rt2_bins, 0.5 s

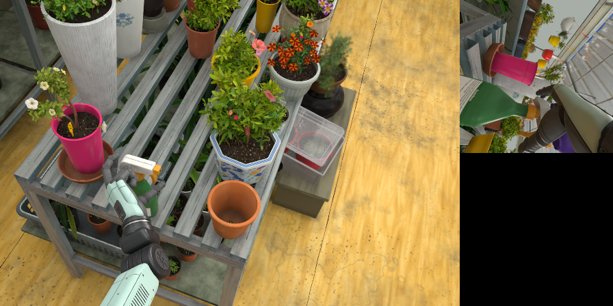R 559 -364 184, 18 -97 -18, 95 13 27, 96, tips 16 -13 123, 24 106 124, 6 107 125, -10 41 64, -22 40 57. Camera 172 61 1053, 22 -55 -81, -88 -48 8

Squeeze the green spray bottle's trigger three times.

0 128 128 100 138 173 138 58 128 135 130 128 110 129 128 122 128 128 127 129 129 127 129
